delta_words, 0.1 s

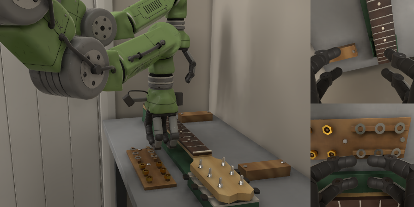R 13 324 850, 0 100 0, -25 0 97, 13, tips 18 -15 131, 18 14 130, -18 14 130, -18 -14 131. L 62 207 1162, 0 100 0, -100 0 3, 66, tips 19 41 146, 18 -41 146, -18 -41 146, -18 41 146. Base. Camera 1222, 0 24 97, 100 0 0

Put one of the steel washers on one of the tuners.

R right 2 down 17 near 1 tipaway 0 open 1t500500501i500500500m500500500r500500500 L right 0 open 1t500500500i500499500m500499500r500501500 B500500500
